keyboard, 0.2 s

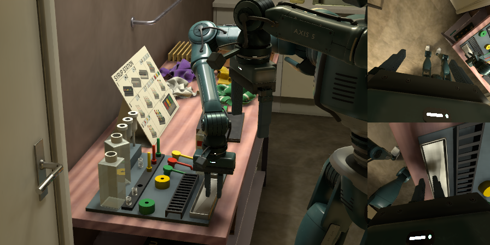R 86 828 1468, 1 100 0, -97 0 22, 20. L 129 445 1077, 0 100 0, -33 0 95, 110. Base. Camera 884, 0 39 92, 100 0 0

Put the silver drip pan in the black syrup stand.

R> f1
